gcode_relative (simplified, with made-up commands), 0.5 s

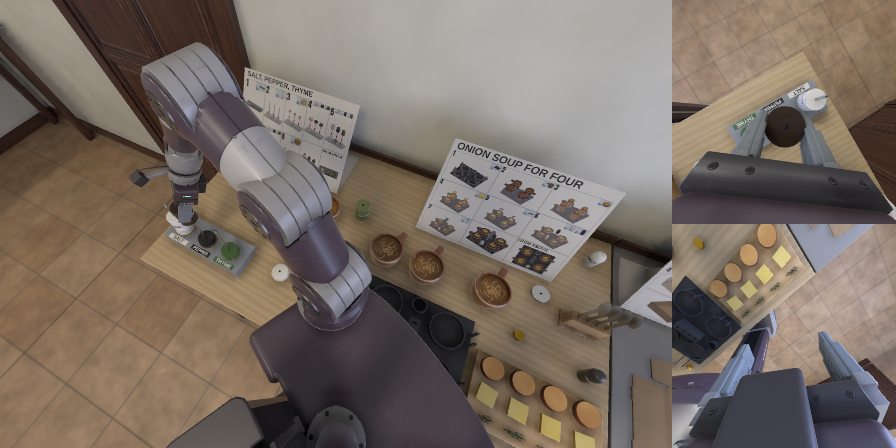R 239 -331 1174, 0 -1 -100, 0 -100 1, 94. L -114 610 1069, -41 9 -91, 21 98 1, 46. Base. Head 55 60. Camera -23 56 1690, 29 41 -87, 82 -57 0

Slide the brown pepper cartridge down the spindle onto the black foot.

T2 G91 G1 X-0.1 Y0.2 Z-59.4 A0.0 B0.0 C0.0 S33.2
